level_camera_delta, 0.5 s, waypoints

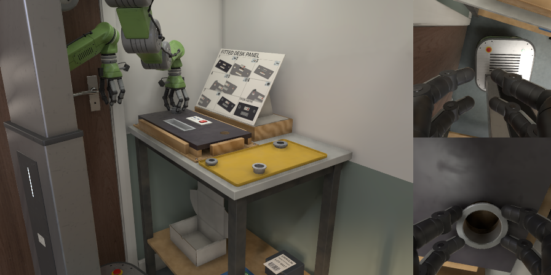R -144 371 1548, 0 100 0, -75 0 66, 40, tips 19 -28 146, 18 28 146, -18 28 146, -18 -28 146. L -376 294 1358, 0 100 0, 74 0 -67, 16, tips 18 16 146, 18 -16 147, -18 -16 147, -18 16 147. Base. Camera 448, 0 32 95, 100 1 0

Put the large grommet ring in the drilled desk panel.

R501506500500500500499t500499500i500500500m500500500 L500500500500500500501i500500500m500500500r500500500 B500500500
